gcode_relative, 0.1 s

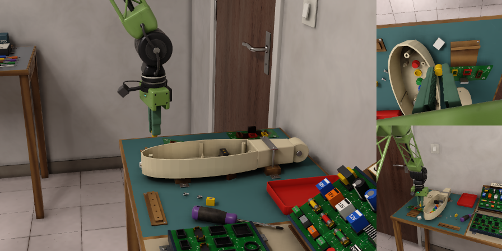R 740 27 895, 0 0 -100, -19 98 0, 13. Base. Camera 583 -1248 1414, 18 92 -36, 98 -19 0

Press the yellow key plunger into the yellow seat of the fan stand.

G91 G1 X10.2 Y-11.8 Z-0.8 A0.0 B0.0 C-2.4 S0.3
